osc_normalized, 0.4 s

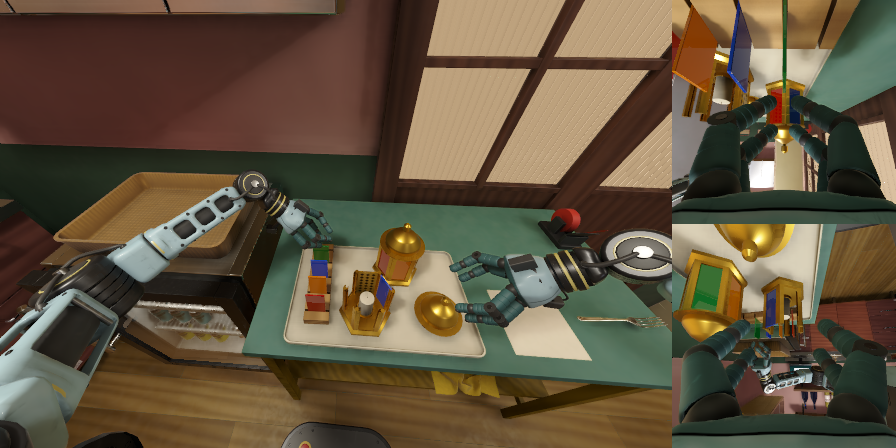R 375 -222 1016, 11 70 -71, -99 16 0, 69, tips 19 -43 131, 19 43 131, -19 43 131, -19 -43 131. L 539 75 967, 3 -71 -71, 100 4 0, 14, tips 19 15 131, 19 -15 131, -19 -15 131, -19 14 131. Base. Camera 135 6 1410, 72 6 -70, 8 -100 0

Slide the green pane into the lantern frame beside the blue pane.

[0.000, 0.000, 0.000, 0.000, 0.000, 0.000, -0.25, 0.000, 0.000, 0.000, 0.000, 0.000, 0.000, 0.000, 0.000, 0.000, 0.000, 0.000, 0.000, -0.001, 0.001, -0.142, 0.000, 0.000, 0.000, 0.89, 0.000, -0.025, 0.000, 0.000, 0.023, 0.001, 0.000, 0.024, 0.000, 0.000, -0.023, 0.000, 0.000, 0.000, 0.000]
